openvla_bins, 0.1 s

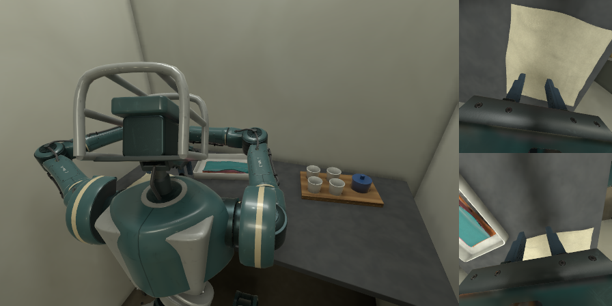R -183 98 944, 8 85 52, -38 51 -77, 41. L -357 69 1015, 7 85 53, -40 51 -76, 41. Base. Camera 635, -6 -87 -49

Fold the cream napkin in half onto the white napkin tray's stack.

121 129 127 127 129 129 102 121 129 128 125 129 129 102 128 128 128
